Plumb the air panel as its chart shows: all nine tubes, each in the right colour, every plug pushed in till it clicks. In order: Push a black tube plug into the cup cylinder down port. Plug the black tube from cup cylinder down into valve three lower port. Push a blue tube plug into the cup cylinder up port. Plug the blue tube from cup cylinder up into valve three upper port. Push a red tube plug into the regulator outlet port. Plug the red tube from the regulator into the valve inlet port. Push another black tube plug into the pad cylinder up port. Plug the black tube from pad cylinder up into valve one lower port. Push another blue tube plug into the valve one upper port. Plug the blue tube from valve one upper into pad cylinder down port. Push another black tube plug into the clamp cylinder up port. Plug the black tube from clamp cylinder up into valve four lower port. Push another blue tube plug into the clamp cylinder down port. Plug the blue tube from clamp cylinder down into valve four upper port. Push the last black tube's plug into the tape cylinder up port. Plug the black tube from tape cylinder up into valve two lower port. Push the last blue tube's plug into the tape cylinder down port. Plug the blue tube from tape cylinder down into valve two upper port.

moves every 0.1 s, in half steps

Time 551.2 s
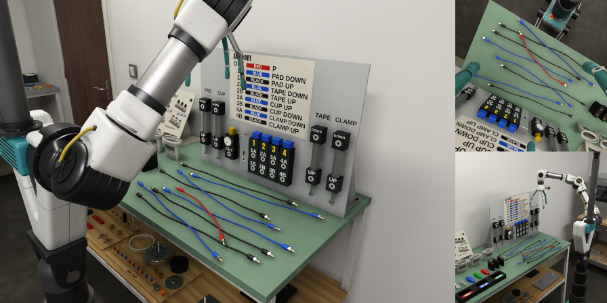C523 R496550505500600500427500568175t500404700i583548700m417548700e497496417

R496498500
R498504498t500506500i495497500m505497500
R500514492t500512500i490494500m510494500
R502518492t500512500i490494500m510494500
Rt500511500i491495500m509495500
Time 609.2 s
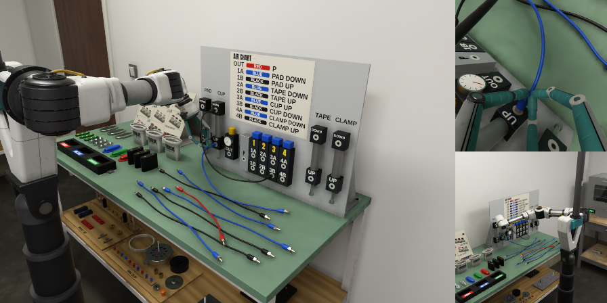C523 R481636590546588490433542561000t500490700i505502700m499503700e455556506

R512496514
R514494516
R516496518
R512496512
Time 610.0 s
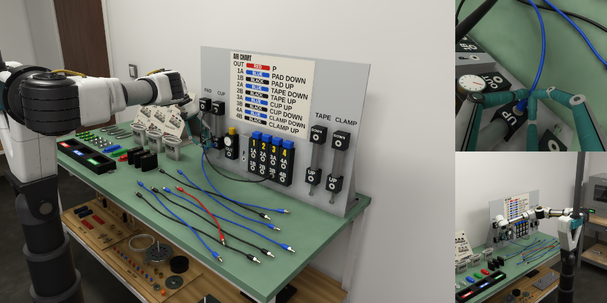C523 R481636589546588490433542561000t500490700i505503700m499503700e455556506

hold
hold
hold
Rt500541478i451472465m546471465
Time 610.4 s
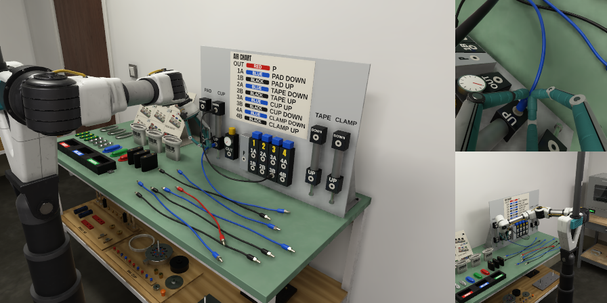C523 R481636589547588490433542561000t500490700i505502700m499503700e456556506

Rt500531485i463479476m534478476
Rt500511495i488493492m508493493
Rt500496499i507504499m489504499
Rt500494500i510506500m486505500
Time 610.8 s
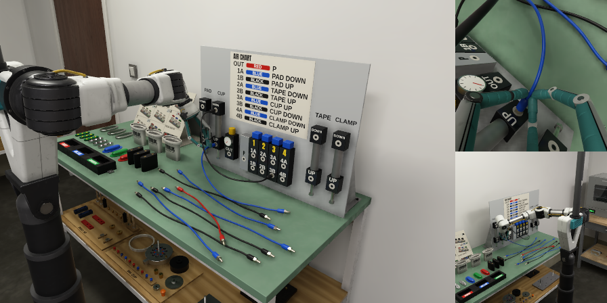C523 R481636589547588490433542561007t500487699i508505698m495505698e456556506

Rt500494501i511505501m485505502
Ri506503501m488504502
Rt500499500i501500500m496501501
R494496496t500497500i502501500m498501500
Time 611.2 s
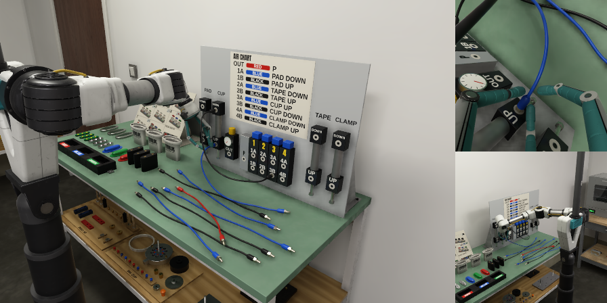C523 R482635590547588490433542561024t500483699i516509699m482510700e456555506

R482486490t500496500i503502500
R464476477502502500500e524474492
R437472451504506500500m500501500
R419480425506510500500
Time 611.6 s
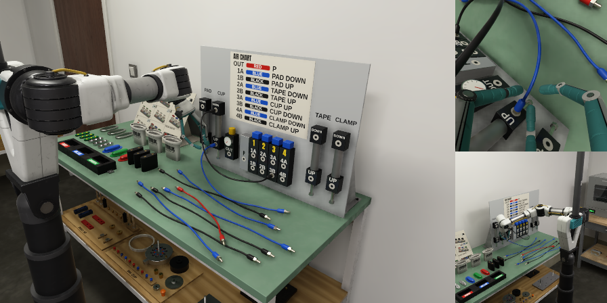C523 R475632585547588491434542563030t500479700i519511700m481511700e460552504

R407488403508516500500
R402496393512520498500
R410498385514524498500e555498459
R426502379514526498500e553482457
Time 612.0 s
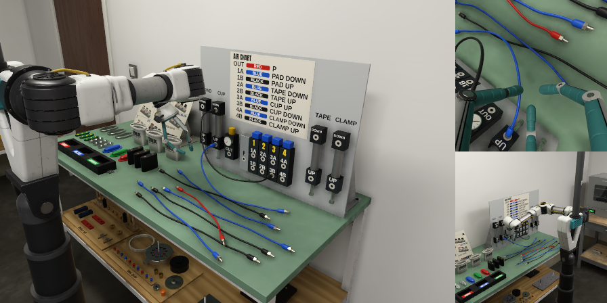C523 R461632568547588493442537572030t500479700i519511700m481511700e471550496

R466508374514528498500
R510516372514530498500e571474433
R550524377514530500500
R578524385514528500500
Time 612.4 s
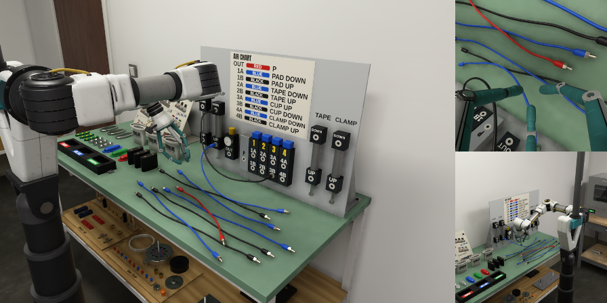C523 R463635547547588494455531584030t500479700i519511700m481511700e483547486

R590526391514528500500
R595526395514528498500
R595524397514528498500e568512383
R595524397516528498500e562508377
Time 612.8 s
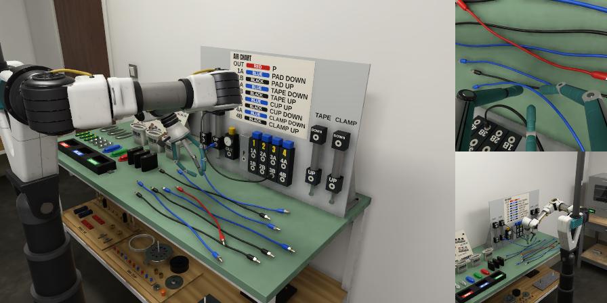C523 R477639532547588494467524591030t500479700i519511700m481511700e497548467

R595524397516526496500e556506371
R595524397516526496500e548512367
R595522397516526496500e540524359
R597522399516528498500e532524354
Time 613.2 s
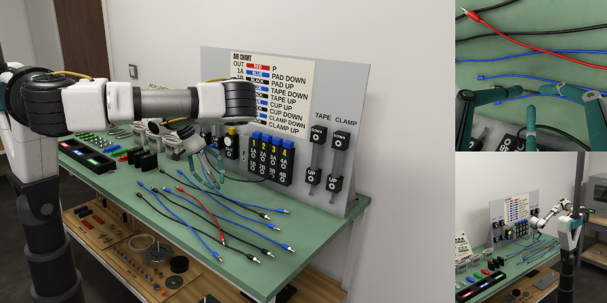C523 R496643513547588495483514598030t500479700i519511700m481511700e505550445

R595526397514528498500
R597524397514526496500
R597524399516526496500
R601524407516526496500
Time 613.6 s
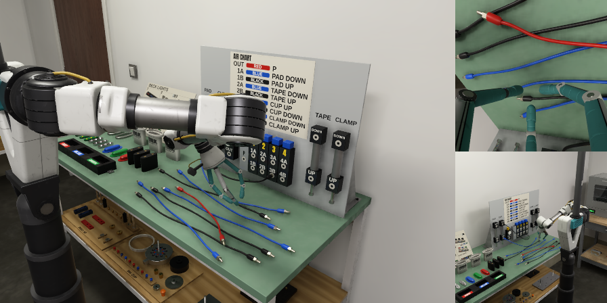C523 R512648496548588495499506600030t500479700i519511700m481511700e508554422

R611522436516526496500e495504400
R620520474516526496500e495502446
R618514526516526496500e500502500
R611508566516524498500e503508542
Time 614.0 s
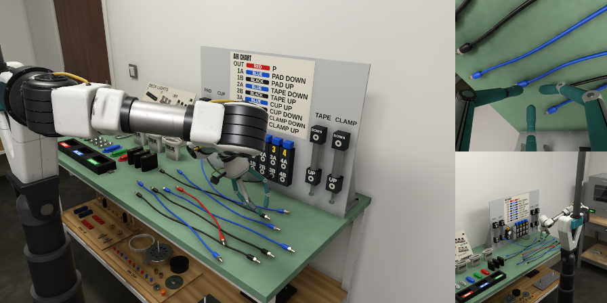C523 R532652493549587496514497599030t500479700i519511700m481511700e508555410

R601502593512520498500e503510572
R593500601510514498500e501510586
R579500591506508498500e499506584
R563498573504504498500
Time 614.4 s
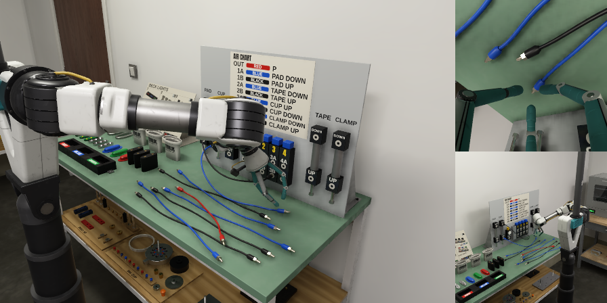C523 R548653508548587496523492597030t500479700i519511700m481511700e508556424

R539496545
hold
hold
hold
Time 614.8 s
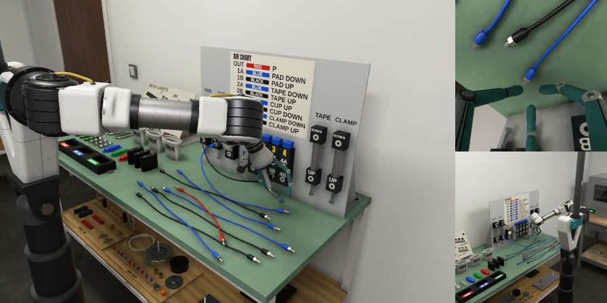C523 R552652513549587496523491597030t500479700i519511700m481511700e508556430

hold
R496526496
R494552494
R494562494
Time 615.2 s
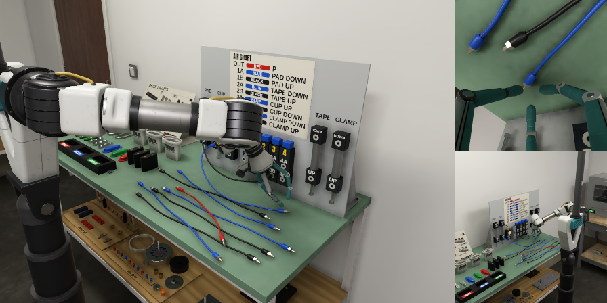C523 R552657512549587496523491597030t500479700i519511700m481511700e508558430

R496552498t500503500i497499500m503498500
R496534500t500505500i495498500m505497500
R496520500t500505500i496497500
R496514498t500505500i496497500m505497500
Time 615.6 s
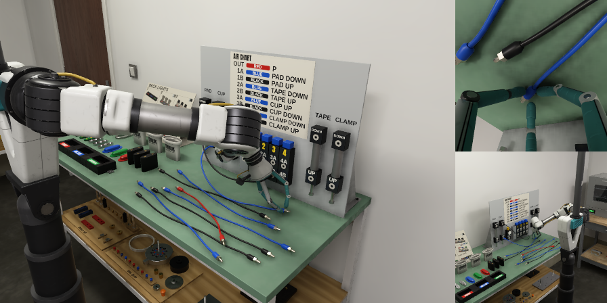C523 R551663512549587497523491597019t500484700i513509699m486508700e507562431

R496512498t500505500i496497500m505497500
Rt500500499i501500501m505497500
Rm505497500
Rt500508498i497495499m507496497
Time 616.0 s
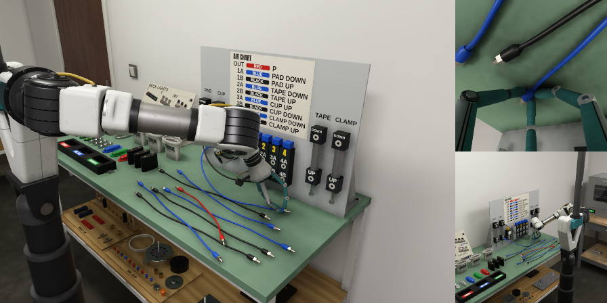C523 R551664512549587497523491597014t500483699i509508698m491506700e507563431

Rt500519495i487489495m517490492
Rt500527490i476483488m526484485
Rt500527489i475481486m525481485
R500496500t500525490i478480487m521479487
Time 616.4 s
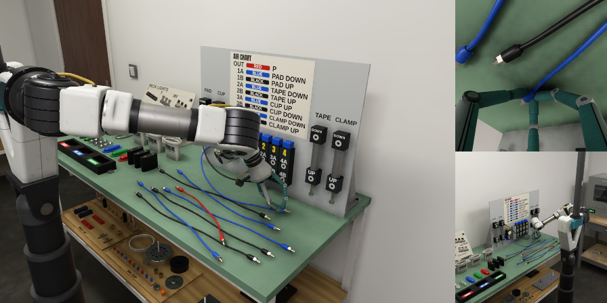C523 R551665512549587497523491597008t500487699i505508697m496507698e507563431

R500486500i479479487
R500474500m520478487e502486494
R498460500t500522492i484481490m516480490e504476494
R496448498t500518494i489484493m510482493
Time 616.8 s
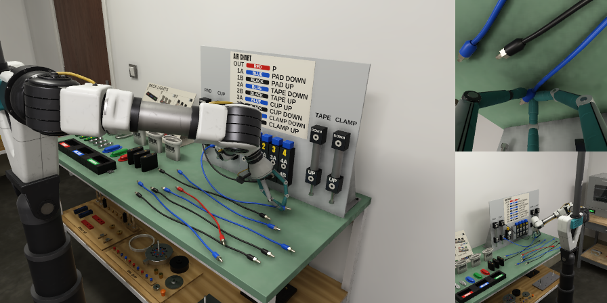C523 R552661512549587497523491597008t500486699i505508697m496507698e507561431

R494446498
R496458500i489484493m510482493
R496476500t500521492m509482493
hold
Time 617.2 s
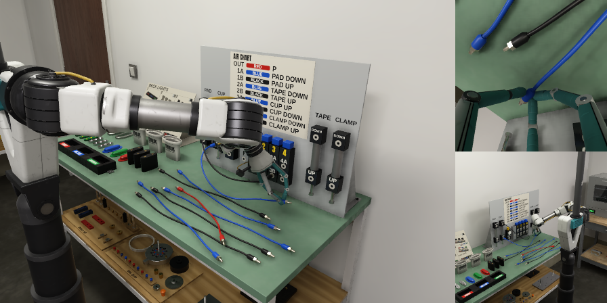C523 R551655512549587497523491597008t500485699i505507697m495506698e508557429

hold
Rt500520493i490484494m508482494
hold
hold
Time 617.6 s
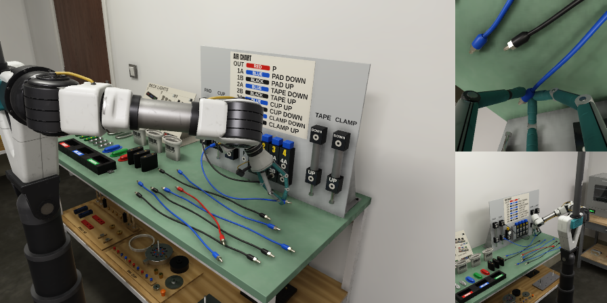C523 R551655512549587497523491597008t500485699i505507698m495505698e508557429

Ri492485494m507482494
R498496502
hold
hold
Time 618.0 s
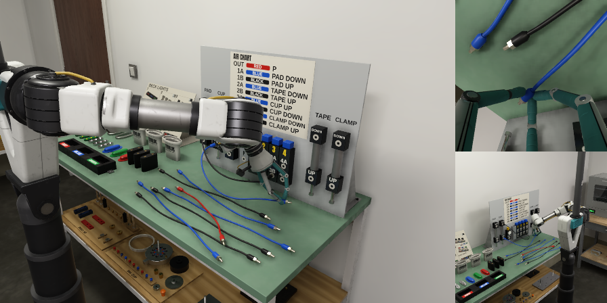C523 R551655512549587497523491597008t500484699i505506698m495505698e508557429

Ri493484494m506482494
R496496500
hold
hold
R494478500498490500500
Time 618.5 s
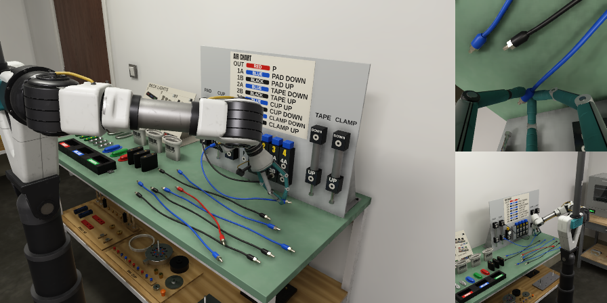C523 R551655512549587497523491597008t500484699i505506698m495505698e508557429

R492460500498480500500i493483494m506483495
R484448502498468500500
R476448504496460500500
R470452510496456498500
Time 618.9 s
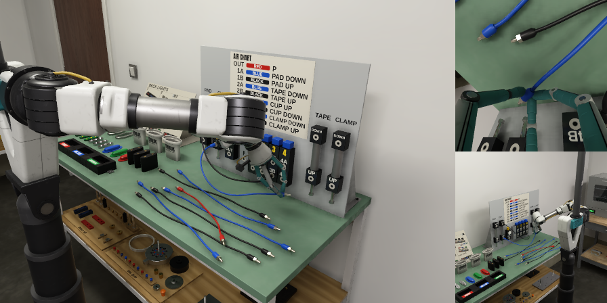C523 R549647513549587504505493600008t500484699i506506698m495504698e508554424

R466456514496454498500e501474462
R462460517496454500500e502476468
R458462517496452500500e502476470
R458464517496454500500e500480468
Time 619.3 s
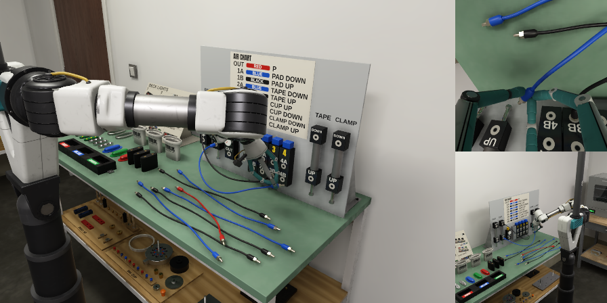C523 R543641516547587515478495597008t500484700i505505697m495504698e509550419

R458464519496454500500e500482472
R458464521496454500500e500480476
R458468521496454500500
R460468523496452500500
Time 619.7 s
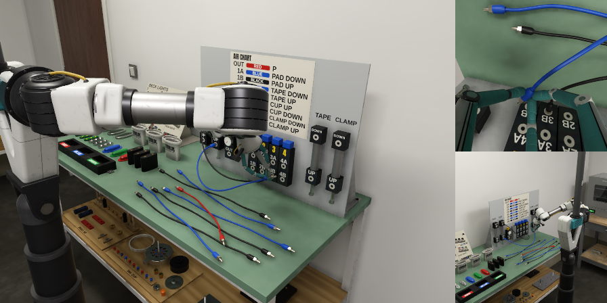C523 R537635520542587525453497588007t500484700i505505697m495504698e509546415

R462468525496452500500
R470470532496454500500
R479472540496454500500
R495484550496460500500
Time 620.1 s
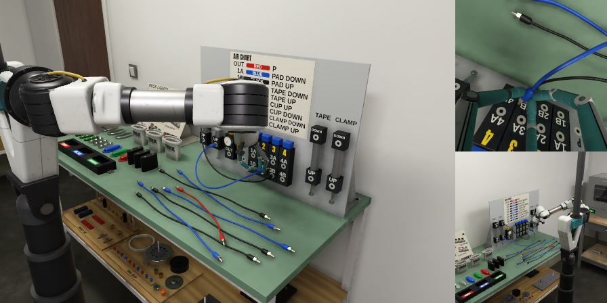C523 R532632525535588532434499575007t500483700i505505697m495504698e508544414

R513494554498466500500
R525502552498478500500
R527504542e501494536
R516504526e500496524
